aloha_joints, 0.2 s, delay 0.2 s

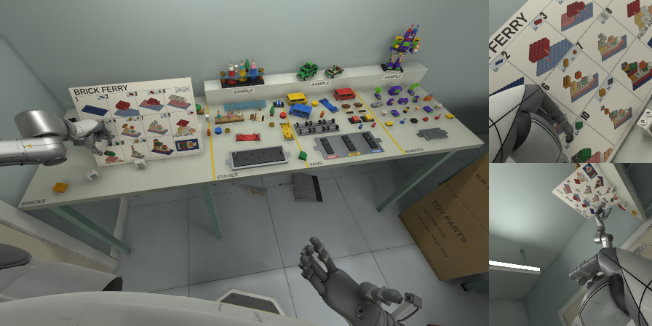R joints -43 20 -23 127 -39 63 -129, 228 -133 334, 13 28 95, 43 85 -31, 104, tips 9 -10 133, 25 112 135, 7 113 135, -11 113 131. L joints 22 91 -62 98 41 -17 52, 547 621 109, 3 7 -100, -100 1 -3, 25, tips 14 -22 134, 16 -79 135, 6 -47 80, -10 -43 71. Torso joints 811. Base. Camera 125 16 702, 59 11 -80, 19 -98 0
[0.392, 1.589, -1.088, 1.707, 0.714, -0.292, 0.914, 0.24, 0.014, -0.022, 0.134, 0.016, -0.079, 0.135, 0.006, -0.047, 0.080, -0.010, -0.043, 0.071, -0.755, 0.347, -0.410, 2.209, -0.677, 1.094, -2.251, 1.00, 0.009, -0.010, 0.133, 0.025, 0.112, 0.135, 0.007, 0.113, 0.135, -0.011, 0.113, 0.131, 0.811, 0.000, 0.000, 0.000]

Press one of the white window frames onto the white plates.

[0.270, 1.503, -0.917, 1.836, 0.567, -0.452, 1.377, 0.23, 0.014, -0.023, 0.134, 0.016, -0.079, 0.135, 0.006, -0.047, 0.079, -0.010, -0.043, 0.071, -0.755, 0.348, -0.410, 2.214, -0.678, 1.090, -2.248, 1.00, 0.009, -0.010, 0.133, 0.025, 0.112, 0.135, 0.007, 0.113, 0.135, -0.011, 0.113, 0.131, 0.810, 0.000, 0.000, -0.001]
